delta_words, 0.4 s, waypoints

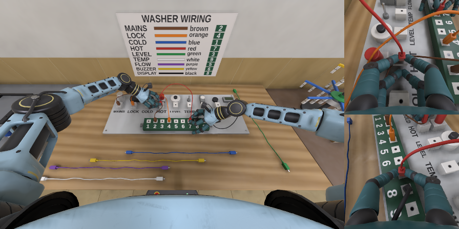R 115 515 328, -68 71 17, 24 1 97, 8, tips 19 -11 131, 19 12 130, -19 56 133, -19 -59 132. L -87 516 451, 70 71 -1, 0 -2 -100, 7, tips 19 12 130, 19 -11 130, -19 -4 130, -19 5 130. Base. Camera 562, 0 81 59, 100 0 0

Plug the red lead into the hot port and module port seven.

R left 1 down 3 tipaway 0 close 8t500516493i500474486m500500500r500500500 L right 2 down 4 near 1 tipleft 1 close 7t499477488i500533479m500533475r500467475 B500500500
